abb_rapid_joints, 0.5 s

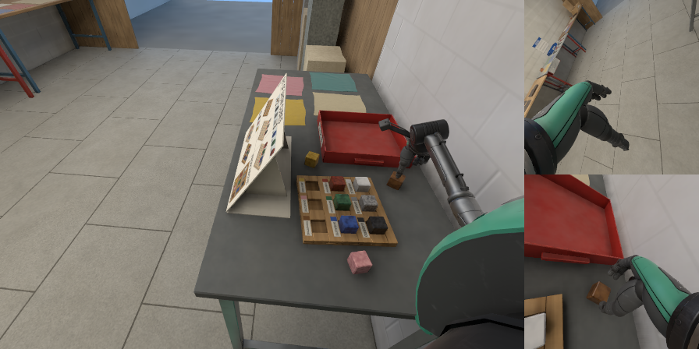R joints 15 42 22 66 11 -66 34, 422 -695 73, -2 0 -100, 46 -89 -1, 56, tips 15 11 125, 24 83 126, 7 82 125, -10 41 66, -21 39 60. L joints 18 58 22 112 62 -98 7, 430 444 352, 0 0 -100, -100 0 0, 96, tips 15 12 123, 21 -106 124, 4 -106 125, -13 -107 122, -28 -104 102. Torso joints 351. Base. Head -25 42. Camera 90 -35 593, 65 -31 -69, -42 -91 1
T_ROB_R: MoveAbsJ [14.8,41.7,21.8,66.5,11.0,-66.3,34.0], vmax, fine, tool0;
T_ROB_R: g_MoveTo 56.0;
T_ROB_R: Set_thumb [14.7,11.3,124.6];
T_ROB_R: Set_index [23.9,82.6,125.9];
T_ROB_R: Set_middle [6.6,81.9,125.5];
T_ROB_R: Set_ring [-9.6,40.6,66.4];
T_ROB_R: Set_little [-21.5,38.7,60.0];
T_ROB_L: MoveAbsJ [17.5,58.5,22.2,111.6,61.9,-98.2,7.5], vmax, fine, tool0;
T_ROB_L: g_MoveTo 96.0;
T_ROB_L: Set_thumb [15.0,12.0,123.1];
T_ROB_L: Set_index [21.1,-105.6,124.2];
T_ROB_L: Set_middle [4.0,-106.2,125.3];
T_ROB_L: Set_ring [-12.6,-106.9,121.5];
T_ROB_L: Set_little [-28.2,-104.4,102.2];
Set_torso [351.0];
Set_base [0.0,0.0,0.0];
Set_head [-25.0,42.0];

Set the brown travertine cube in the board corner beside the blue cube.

T_ROB_R: MoveAbsJ [14.7,39.7,20.9,61.7,9.1,-60.3,35.4], vmax, fine, tool0;
T_ROB_R: g_MoveTo 64.1;
T_ROB_R: Set_thumb [14.8,6.9,124.6];
T_ROB_R: Set_index [23.9,85.7,125.9];
T_ROB_R: Set_middle [5.8,85.9,125.5];
T_ROB_R: Set_ring [-9.7,40.6,66.5];
T_ROB_R: Set_little [-21.3,38.6,60.0];
Set_base [-0.1,0.0,0.0];
